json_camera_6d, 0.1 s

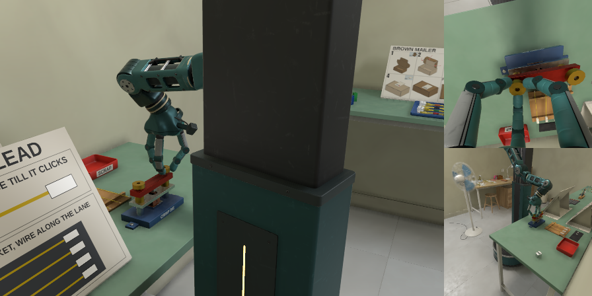R -147 49 1077, -4 95 31, -93 8 -37, 24, tips 0 -21 151, 16 9 150, -18 11 151. Base. Camera 514, 1 -94 -34
{"arm": {"position": [-0.147, 0.049, 1.077], "rotation": [0.376, 0.303, -0.876, -0.926, 0.078, -0.370], "gripper": 0.024, "thumb": [0.000, -0.021, 0.151], "index": [0.016, 0.009, 0.150], "middle": [-0.018, 0.011, 0.151]}, "base": [0.000, 0.000, 0.000]}

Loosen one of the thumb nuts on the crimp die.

{"arm": {"position": [-0.145, 0.047, 1.080], "rotation": [0.772, 0.220, -0.596, -0.635, 0.224, -0.740], "gripper": 0.009, "thumb": [0.000, -0.013, 0.147], "index": [0.008, 0.002, 0.145], "middle": [-0.010, 0.004, 0.146]}, "base": [0.000, 0.000, 0.000]}
